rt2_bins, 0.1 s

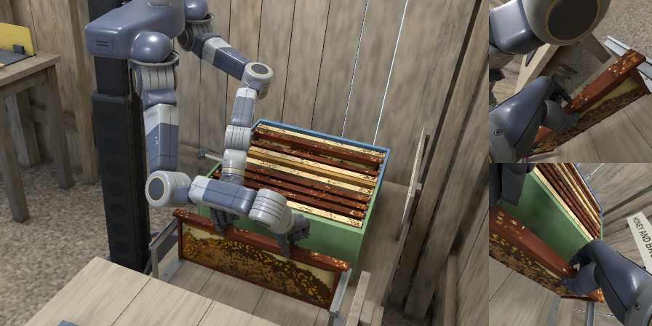R 493 -425 189, 22 0 -98, 25 97 5, 10, tips 15 30 124, 15 65 125, 7 45 64, -10 42 57, -22 41 51. L 319 -381 189, 19 -10 -98, 24 97 -5, 9, tips 16 -31 124, 15 -66 125, 7 -45 63, -10 -42 57, -22 -42 51. Base. Camera 477 -1337 983, -11 85 -52, 99 16 6

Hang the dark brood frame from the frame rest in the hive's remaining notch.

0 128 128 146 128 128 128 255 128 128 128 128 128 128 128 129 127 128 129 127 128 128 128 128 128 144 128 128 128 255 128 128 128 128 128 128 128 128 128 128 128 128 128 128 128 128 128 128
